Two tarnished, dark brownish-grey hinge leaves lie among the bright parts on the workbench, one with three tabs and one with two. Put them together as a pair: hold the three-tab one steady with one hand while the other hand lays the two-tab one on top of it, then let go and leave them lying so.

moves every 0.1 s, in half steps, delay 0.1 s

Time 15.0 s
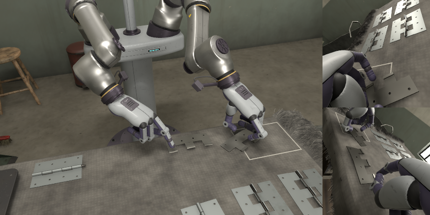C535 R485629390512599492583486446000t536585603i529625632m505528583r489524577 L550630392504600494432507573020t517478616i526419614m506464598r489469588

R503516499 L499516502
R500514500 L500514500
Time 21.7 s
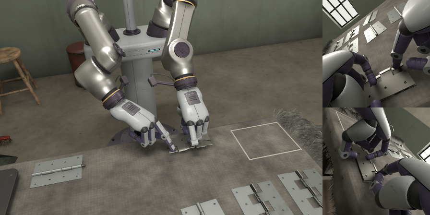C535 R486631390513599492583485446000t536585603i529624633m506528583r489524577 L513631393500600493469507595007t517471613i525427614m506468583r489472573

Ri500496501 Lt500505502i501494500m500499505r500500505
Ri500497501 Lt500505502i501494500m500498510r500499509
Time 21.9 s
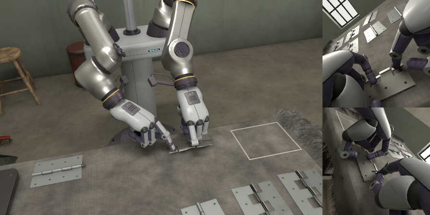C535 R486631390513599492583485446000t536585603i529623633m505528583r489524577 L513631393500600493469507595010t517473614i525425614m506468584r489472574

Lm500497510r500498510
Lm500497509r500498509
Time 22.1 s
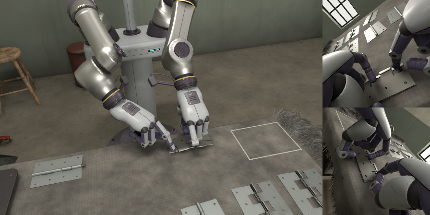C535 R486631390513599492583485446000t536585603i529624633m506528583r489524577 L513631393500600493469507595016t517476615i526421614m505466593r489471582

Li500499500m500498506r500498507
hold
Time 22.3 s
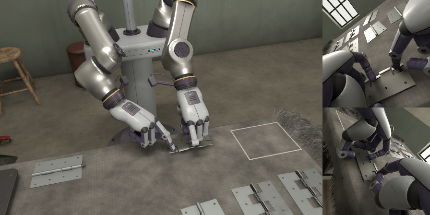C535 R486631390513599492583485446000t536585603i529624633m505528583r489524577 L513631393500600493469507595017t517476615i526421614m505465596r489470586

Lm500499502
Lm500499501
hold
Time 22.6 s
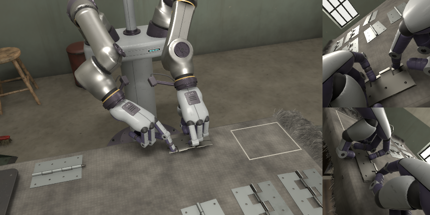C535 R486631390513599492583485446000t536585603i529624633m505528583r489524577 L513631393500600493469507595018t517476615i526420614m506464599r489469588

Lm500500501
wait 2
Ri500497501 L500496500
L500492500
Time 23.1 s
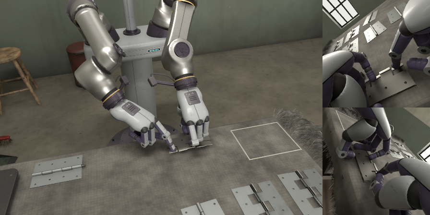C535 R486631390513599492583485446000t536585603i529624632m506528583r489524577 L513631393500600493469507595018t517476615i526420614m505464599r489469588

L500486500
Ri500497502 L499480502
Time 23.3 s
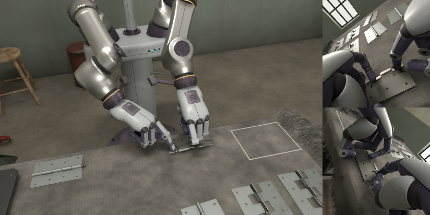C535 R486631390513599492583485446000t536585603i529624632m505528583r489524577 L513630393500600493469507595018t517476615i526420614m506464599r489469588

R499500502i500496502 L501468503
R499496502i500497502 L504458506
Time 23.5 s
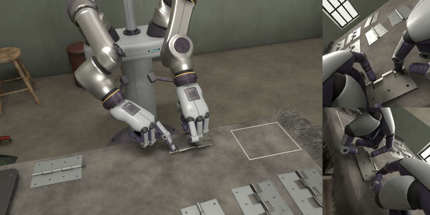C535 R485631390513599492583485446000t536585603i529624633m506528583r489524577 L513626393500600492469507595018t517477615i526420614m506464599r489469588

R499490502 L509446516
R497484501 L512436526
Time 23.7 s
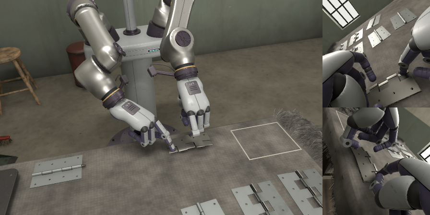C535 R485630390512599492583486446000t536585603i529622634m506528583r489524577 L514621395500600492469507595018t517477615i526420614m505464599r489469588

R497470503i500500499 L516436536
R493458506i500502499 L519444546
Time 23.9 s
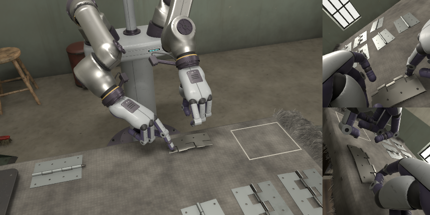C535 R485628390512599493583486446000t536585603i529621634m506528583r489524577 L516614398500600492469508595018t517477615i526420614m505464599r489469588

R488442510 L524454554
R478434517i500502499 L527464559502500501500
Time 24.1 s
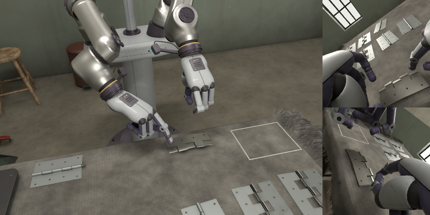C535 R484622391512599492583486446000t536585603i529623633m505528583r489524577 L519608404500600492469508595018t517477615i526420614m505464599r489469588

R469434525 L526478555
R463442531 L522490545
